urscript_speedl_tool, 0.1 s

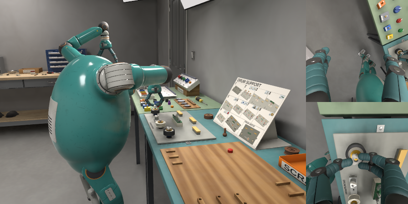R 7 401 1515, 3 100 2, 98 -4 20, 11, tips 0 -18 130, 12 11 132, -12 9 131. L -330 120 1737, 4 100 4, 94 -2 -34, 126, tips 0 75 145, 12 -74 147, -12 -74 147. Base. Camera 469, -1 24 97, 100 2 0

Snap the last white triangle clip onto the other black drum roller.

speedl(in_tool([-0.001, -0.001, 0.022, 0.00, 0.00, 0.00]), a=5) # right
rq_move(255) # right
set_thumb([0.000, 0.000, 0.000]) # right
set_index([0.000, 0.000, 0.000]) # right
set_middle([0.000, 0.000, 0.000]) # right
speedl(in_tool([0.000, 0.000, 0.000, 0.00, 0.00, 0.00]), a=5) # left
rq_move(0) # left
set_thumb([0.000, 0.000, 0.000]) # left
set_index([0.000, 0.000, 0.000]) # left
set_middle([0.000, 0.000, 0.000]) # left
set_base([0.000, 0.000, 0.00])
